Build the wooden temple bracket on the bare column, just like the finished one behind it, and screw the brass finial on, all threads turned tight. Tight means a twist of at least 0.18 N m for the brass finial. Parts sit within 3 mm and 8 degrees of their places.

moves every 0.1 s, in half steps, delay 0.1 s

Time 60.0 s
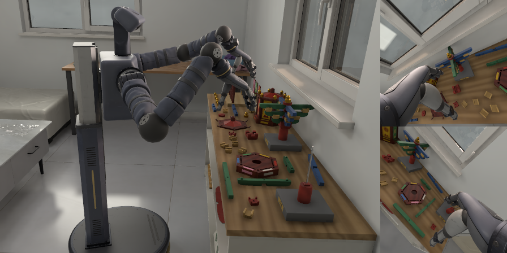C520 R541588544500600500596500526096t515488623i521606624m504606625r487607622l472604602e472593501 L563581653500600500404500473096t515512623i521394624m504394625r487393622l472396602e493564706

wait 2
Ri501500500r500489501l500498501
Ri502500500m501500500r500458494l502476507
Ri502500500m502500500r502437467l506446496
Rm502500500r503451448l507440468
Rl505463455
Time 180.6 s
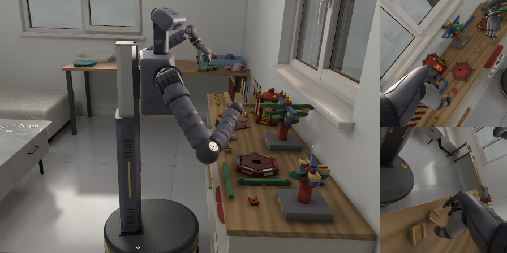C520 R546662645526595520438500579030t515515624i515577625m506543574r490540566l478539559e518636551 L521590762500600500409500542021t515478624i515428625m507456574r490460566l478461559e433581786

R498536501500498500500t500504500i500495500
R498526501t500504500i500495500
R500516500t500504500i500495500
Rt500504500i500495500
Rt500504500i500495500
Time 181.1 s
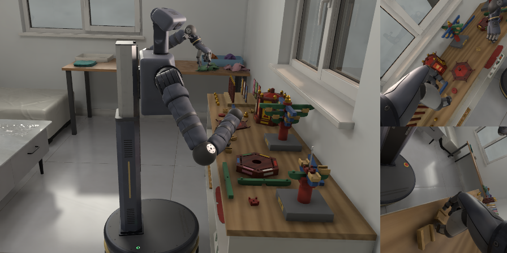C520 R545668645525595520438500578020t515521624i515570625m507543574r490540566l478539559e516638550 L521590762500600500409500542021t515478624i515428625m507456574r490460566l478461559e433581786

Rt500504500i500495500
Rt500504500i500495500
Rt500501500i500498500
R502496499t500506499i501494498m500500498r500500499l501500499
R503474490500502500500t500510498i501490497m500500497r500500497l501500497
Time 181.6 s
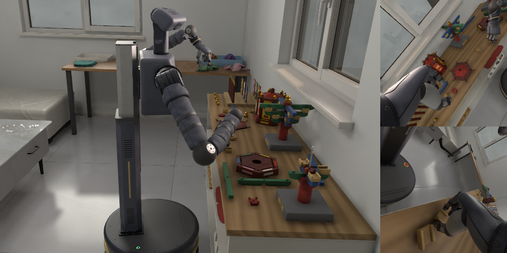C520 R546667645525595521438500578017t515523625i515567626m507543574r490540566l479539559e516638551 L521590762500600500409500542021t515478624i515428625m507456574r490460566l478461559e433581786

R507450477500506500500t501512497i502489497m500500497
R515440452500510500500t501513497i502489497m500500497r500500497l501500497
R525442430498512501500m500500497r500500497
R529450416500512500500m500500497l500500498
R530460409500514500500m500500497r500500497l500500498
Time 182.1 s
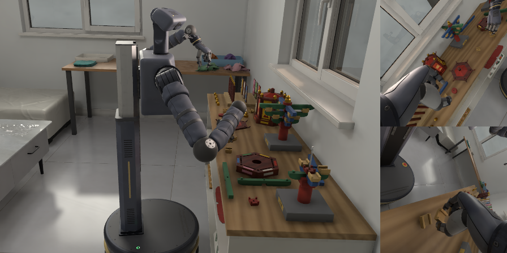C520 R551653631527594518445500583015t515524624i516566625m507543569r490540561l479539555e514627539 L521590762500600500409500542021t515478624i515428625m507456574r490460566l478461559e433581786

R532466407500514500500
R533470406500514500500m500500497r500501497l500501498e459440447
R533472404500514500500
R533474404498514501500m500500497l500501498
R533474406498514501500i501489497m500501498r499501498l500501499
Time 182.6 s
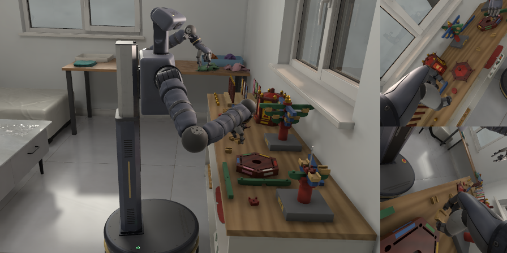C520 R560645604529595514457500590015t515524624i516566625m507543565r490541558l479540552e503609524 L521590762500600500409500542021t515478624i515428625m507456574r490460566l478461559e433581786

R533474406500514500500
R533474404500514500500
R533474404498514501500m500501499r500502499l500501499e474430479
R533474406498514501500e478476491
R533476404500514500500e483516499
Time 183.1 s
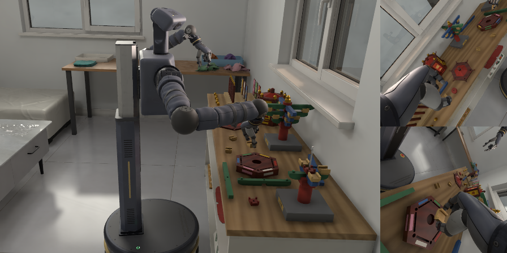C520 R569637578531595510469500595016t515524624i515566625m507545563r490543556l478542551e495592517 L521590762500600500409500542021t515478624i515428625m507456574r490460566l478461559e433581786

R532476402500514500500e485520501
R532478402498514501500e496510501
R533478404498514501500e502492499
R533478404498514501500e508478497
R535478404498514501500e509462497
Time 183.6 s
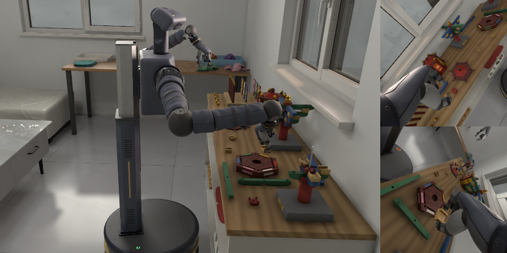C520 R578631551532595507482499598016t515524624i515566625m507545563r490543556l478542550e494593517 L521590762500600500409500542021t515478624i515428625m507456574r490460566l478461559e433581786

R535478404498514501500e514442497
R533480404498514501500e519402500
R532482402498516501500e535382509
R533484404497514499500e547402520
R534490412499512498500
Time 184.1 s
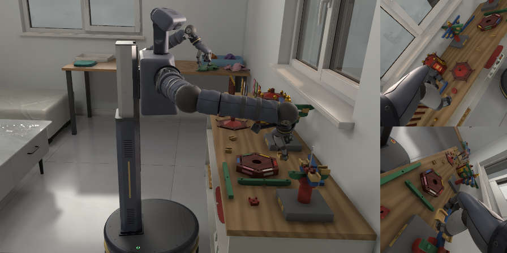C520 R587626524532595502495500600016t515524624i515566625m507545563r490543556l478542550e502569519 L521590762500600500409500542021t515478624i515428625m507456574r490460566l478461559e433581786

R529502429499510498500
R520512449500506500500
R510510473e525506511
Rt502512497
R497500499497502499500
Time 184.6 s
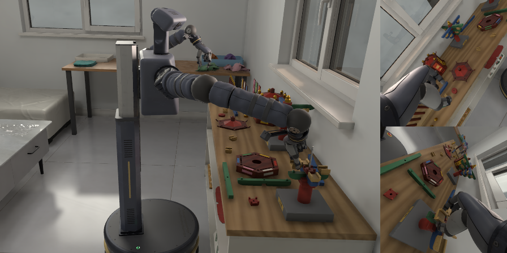C520 R592627513532595500500500600016t515524624i515566625m507545563r490543556l478542550e512566523 L521590762500600500409500542021t515478624i515428625m507456574r490460566l478461559e433581786

hold
hold
hold
R498506501502498499500
R496510499503498497500
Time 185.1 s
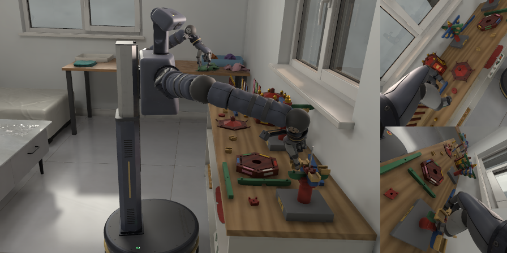C520 R591627513533594500500500600016t516525624i515566625m507545563r490543556l478542550e511567522 L521590762500600500409500542021t515478624i515428625m507456574r490460566l478461559e433581786

R497512499e496516495
R498512501e501512496
R498512501e499506498
R500508500e500502500
R500506500e504504499
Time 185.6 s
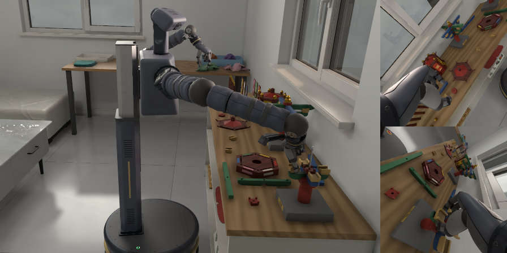C520 R591630513534594501500499600016t516525624i515566625m507545563r490543556l478542550e510569522 L521590762500600500409500542021t515478624i515428625m507456574r490460566l478461559e433581786

R502506499
hold
hold
hold
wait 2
Rt500506499i500494499 L519516513498498501500t500503500i500498500
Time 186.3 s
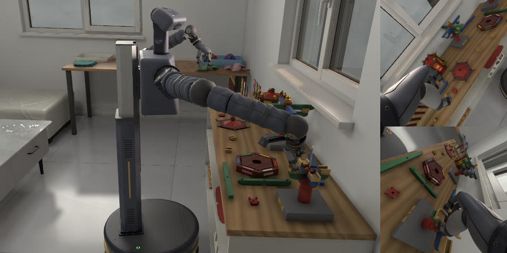C520 R591631513534594501500499600016t516525624i515567625m507545563r490543556l478542550e511569522 L521590762500600500409500542021t515478624i515428625m507456574r490460566l478461559e433581786

R500502500t500499500i500499500 L541534528496496501500
R500502500t500498500i500501500 L558552539492490503500t500502500
R500500500t500497500i500503500 L565566543489486504500
R500498500t500497500i500504500 L568572544487486505500
R500492500t500494500i500508500m500499503r500499502l500499501 L568574544489486504500
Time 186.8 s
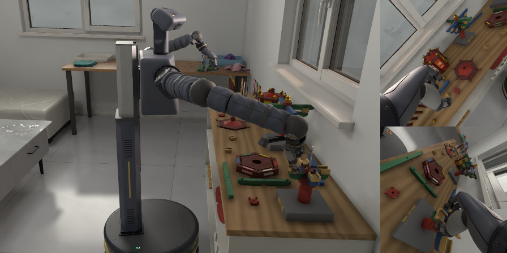C520 R591631513534594501500499600020t516522624i515569625m507545563r490543556l478542550e511570522 L534602771497600492406500535024t515480624i515426625m507456574r490460566l478461559e440579788

R499468503501504502500m500499506r500496504l501498505 L568574544489486504500
R496442508499510504500t499497500r500499505l500499504 L568574544488484502500
R487420519501518508500i500502500m500500506r500499503l501498504e461502484 L566574545488484502500
R477410531503528514500m500500506r500501504l501499504e449524479 L564576546488484502500
R466420548503532514500l501499504 L565576543487484500500
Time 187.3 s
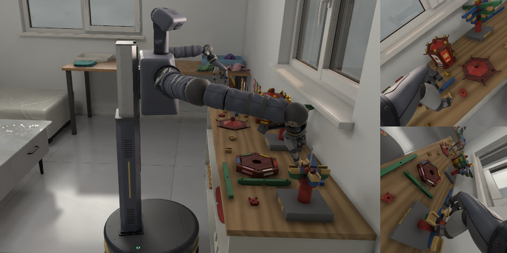C520 R589617515529596498510499599029t515517624i515577625m507544570r490541561l478539556e502571519 L552623782495598480402499522024t515480624i515426625m507456574r490460566l478461559e455581791

R454434564503532514500r500501503 L565576543487484500500
R449446574503532514500r500500502e466590493 L565576543487486500500e574512500
R446454578503534516500l500500501e477568500 L564578544487486500500
R440460579505534515500r500499501e477552501 L561578543487484500500
R441462581506534513500r500499501 L553578537487486500500
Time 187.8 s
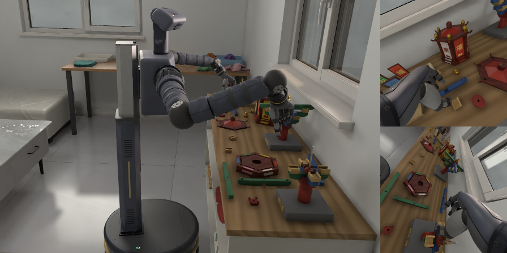C520 R576601534516599493540500592029t515517624i515577625m507544574r490541565l479539559e493592517 L570644794497594467400500508024t515480624i515426625m507456574r490460566l478461559e475586790

R441466581509532514500 L541566526491490499500
R441468581509532514500 L527552516496492499500
R440470579508532512500 L513530508
R445472576510530511500
R454478564510522509500
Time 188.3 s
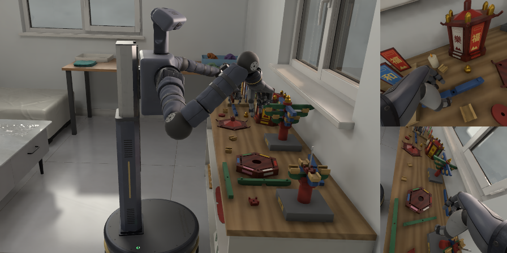C520 R559592556504600497566500575029t515517624i515577625m507544574r490540566l479539560e491598517 L578658799499592461400500501024t515480624i515426625m507456574r490460566l478461559e486593786

R466486548506512506500
R481494525503506503500
hold
R498500501
hold
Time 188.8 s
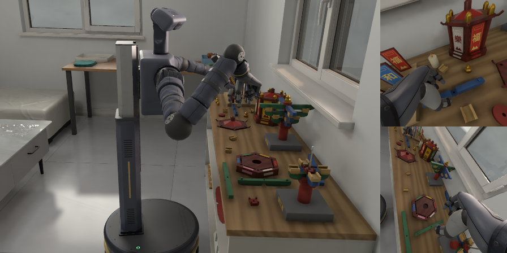C520 R553590565500600500573500569029t515517624i515577625m507544574r490540566l479539560e491598517 L578657799500592461400500501024t515480624i515426625m507456574r490460566l478461559e486593786

R500500500
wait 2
L502516499t500495500i500503500
L502530499i500504500
L502538499t500495500i500504500
L502536499t500496500i500504500
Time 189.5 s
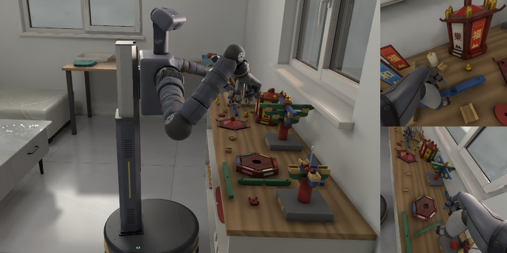C520 R553590565500600500572500569029t515517624i515577625m507544574r490540566l479539560e491598517 L578663799500592461400500501018t515476624i515430625m507456574r490460566l478461559e487595785

L500526500t500496500i500504500
L500516500t500496500i500504500
Lt500496500i500504500
Lt500496500i500504500
Lt500496500i500504500
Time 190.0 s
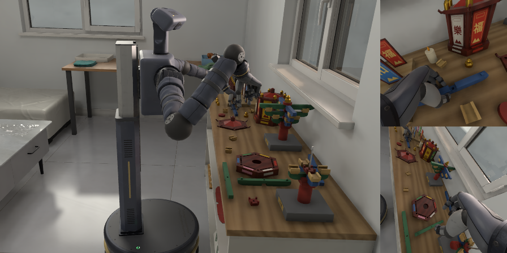C520 R553590565500600500572500569029t515517624i515577625m507544574r490540566l479539560e491598517 L578667799500592461400500501009t515470624i515436625m507456574r490460566l478461559e489598784

Lt500496500i500504500
Lt500495500i500504500
Lt500497499i500503499
Lt501492497i501508497m500500498r500500498l501500499
L499496498t501487495i502513495m500500497r500500497l501500497
L502474487500498500500t501486496m500500497r500500497
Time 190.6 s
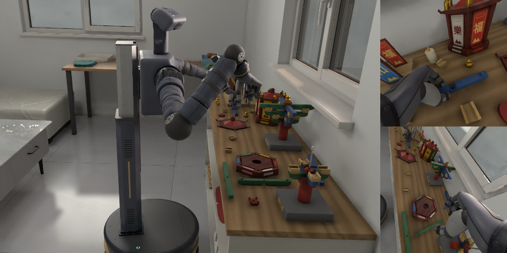C520 R553590565500600500572500569029t515517624i515577625m507544574r490540566l479539560e491598517 L578666799499592461400500501005t515467624i515439625m507456572r490460564l479461558e489597784

L504448473500496500500t501486496i502512496m500500497r500500497l501500497
L503428454500494500500m500500497r500500497e458452519
L504420437500492500500m500500497r500500497l500500498e458450519
L507422428500490500500m500500497r500500497l500500498e460458514
L508424423498488501500e467468509
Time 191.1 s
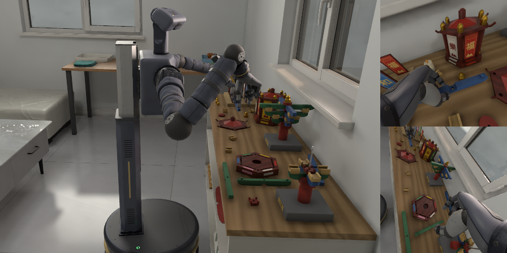C520 R553590565500600500572500569029t515517624i515577625m507544574r490540566l479539560e491598517 L579648785502592462400500494004t515467624i516439625m507456567r490460560l479460554e479586789

L509426421498488501500m500500497r500499497l500499498e481470506
L508428419498490501500
L508430419500490500500m500500497l500499498
L508432419500488500500
L510432416498488501500m500499498r500499499l500499499
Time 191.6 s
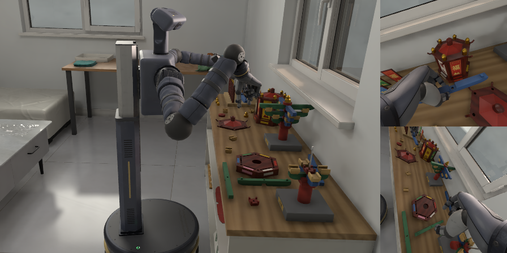C520 R553590565500600500572500569029t515517624i515577625m507544574r490540566l479539560e491598517 L582629763506592462401500483004t515467624i516439625m507456563r490459557l478459551e475580790

L510430416498490501500
L510432416498490501500
L510434416498488501500r499498499
L509434415500488500500e539470489
L509434415500490500500e544466485
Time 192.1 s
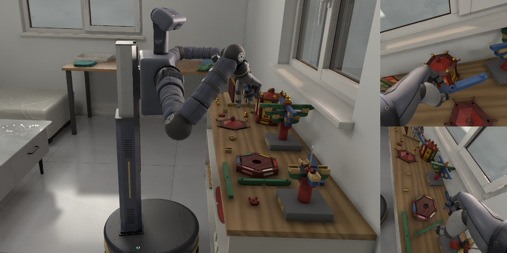C520 R553590565500600500572500569029t515517624i515577625m507544574r490540566l479539560e491598517 L584610740510592463404500473005t515467624i516439625m507455562r490457556l478458551e483574788

L509434415498490501500e552462478
L509436415498488501500
L509436415500488500500
L509438415500490500500
L509440415500490500500
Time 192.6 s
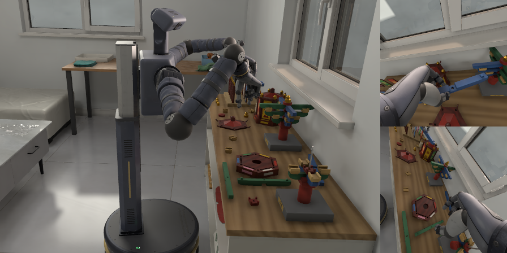C520 R553590565500600500572500569029t515517624i515577625m507544574r490540566l479539560e491598517 L587593717514592464407500463005t515467624i516439625m507455562r490457556l478458551e499564780

L508448419500490500500
L506464432500492500500e545464459
L505480447e531470468
L503492472
hold
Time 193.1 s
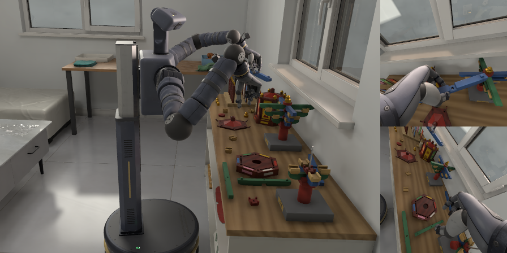C520 R553590565500600500572500569029t515517624i515577625m507544574r490540566l479539560e491598517 L589584700516592465409500458005t515467624i516439625m507455562r490457556l478458551e510555770

hold
hold
hold
L499500498
hold
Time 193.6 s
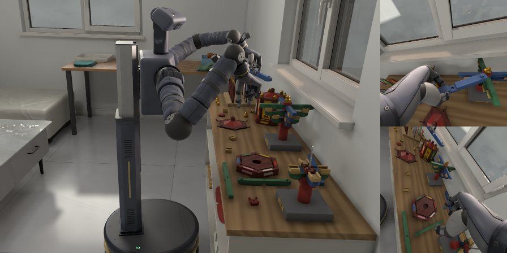C520 R553590565500600500572500569029t515517624i515577625m507544574r490540566l479539560e491598517 L589584700516592465409500458005t515467624i516439625m507455562r490457556l478458551e510555771

hold
hold
B500500495
B500500487
B500500477
R499500496 B500500468
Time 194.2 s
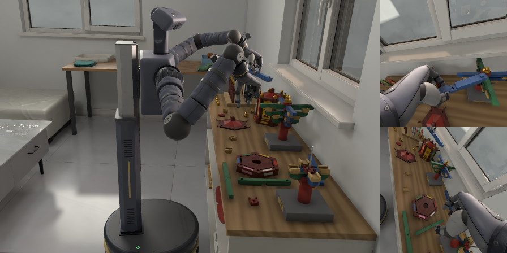C520 R551590563500600500574500567029t515517624i515577625m507544574r490540566l479539560e486598516 L590584697515592464408500461005t515467624i516439625m507455562r490457556l478458551e514555768

B500500460
B500500452
L499500498 B500500445
R497500499 B500500439
L501498497 B500500433
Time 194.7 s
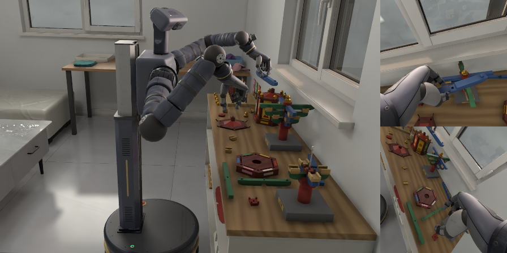C520 R534590546500600500585500553029t515517624i515577625m507544574r490540566l479539560e460598512 L596585672509592462403500477005t515467624i516439625m507455562r490457556l478458551e535555755

B500500428
L499498498 B500500425
B500500422
Lt503486495 B500500420
B500500419
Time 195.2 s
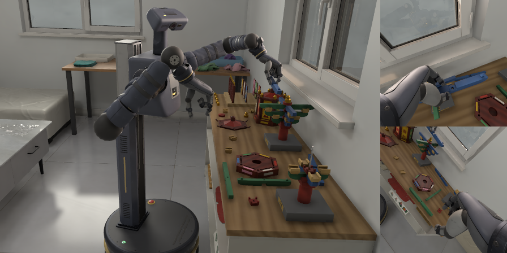C520 R501590528500600500596500527029t515517624i515577625m507544574r490540566l479539560e420598516 L597584630498592461400500506005t515467624i516439625m507455562r490457556l478458551e562555726

B500500420
B500500421
Lt501487496 B500500423
B500500427
B500500432
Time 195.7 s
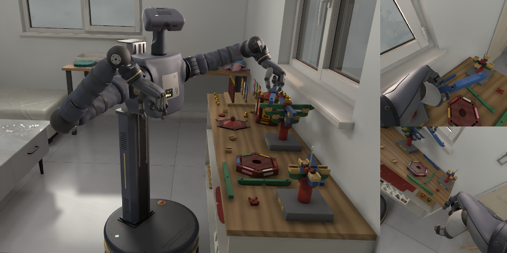C520 R462590519500600500600500497029t515517624i515577625m507544574r490540566l479539560e382598532 L584584589486592464406500535005t516466624i515439625m507455562r490457556l478458551e579555691

B500500437
B500500443
B500500451
L501500502 B500500459
R502500500 B500500467
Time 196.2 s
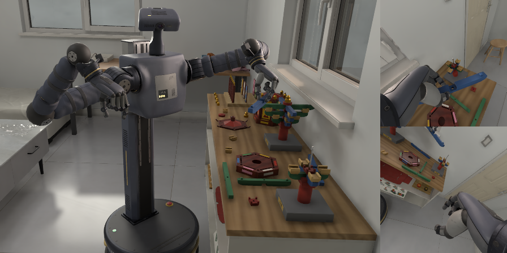C520 R433590520500600500597500476029t515517624i515577625m507544574r490540566l479539560e360598549 L568584561479592468416500555005t516466624i515439625m507455562r490457556l478458551e585555664

B500500475
L502500502 B500500484
R504498501
L502500502
hold
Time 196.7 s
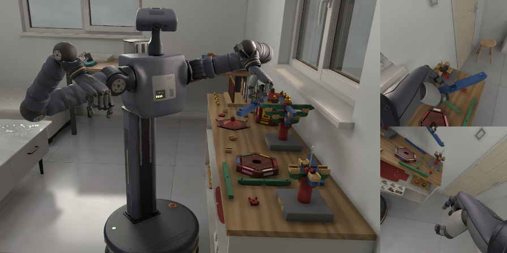C520 R425590522500600500595500469029t515517624i515577625m507544574r490540566l479539560e354598553 L562584554477592469420500560005t516466624i515439625m507455562r490457556l478458551e586555657

R500500500
hold
hold
hold
hold
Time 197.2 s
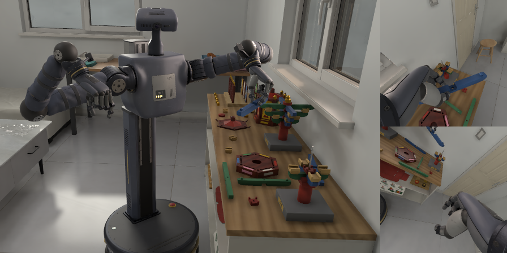C520 R425590521500600500595500469029t515517624i515577625m507544574r490540566l479539560e354598553 L562585554477592469420500560005t516466624i515439625m507455562r490457556l478458551e586555658

E507499
E528493
E561485
E593477
Lt500487496i502513496 E614472
E619471
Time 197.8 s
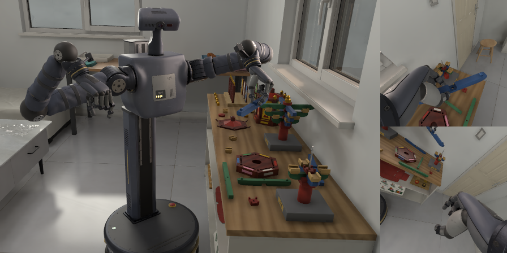C520 R426590521500600500595500469029t515517624i515577625m507544574r490540566l479539560e355598553 L562585554477592469420500560005t516466624i515439625m507455562r490457556l478458551e586555658

E607474
E578481
hold
hold
hold
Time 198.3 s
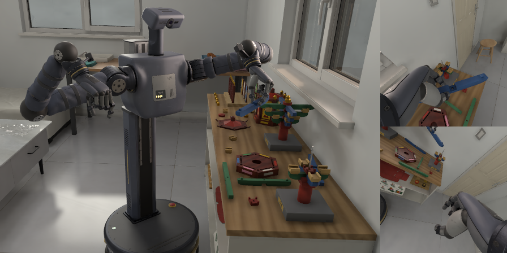C520 R426590521500600500595500469029t515517624i515577625m507544574r490540566l479539560e354598553 L562585554477592469420500560005t515466624i515439625m507455562r490457556l478458551e586555658

hold
hold
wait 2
L522502483500494500500
L546506462498488501500
L564514446498478501500
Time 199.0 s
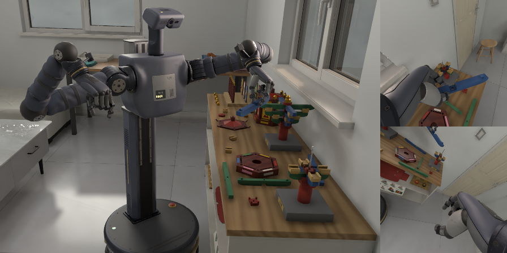C520 R425590522500600500595500469029t515517624i515577625m507544574r490540566l479539560e354598553 L565585552478592468418500557005t515466624i515439625m507455562r490457556l478458551e586556655

L574522438498468501500
L577524436496464501500e484502439
L578524435496462501500e480502437
L578524435496462501500e476510430
L578528435494462499500e472514428
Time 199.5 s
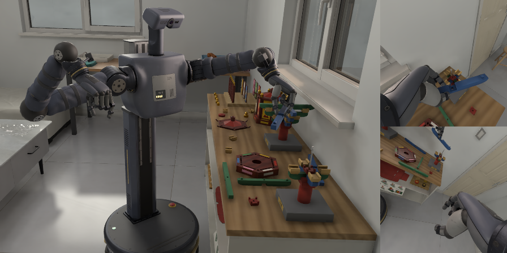C520 R425590521500600500595500469029t515517624i515577625m507544574r490540566l479539560e354598553 L586591534487591461405499530005t515466624i515439625m507455562r490457556l478458551e581558639

L575532437496464498500e466516423
L568534440497466500500e459522420
L551538455497474500500e466526436
L534536472496482498500e478524461
L517522487e489514476
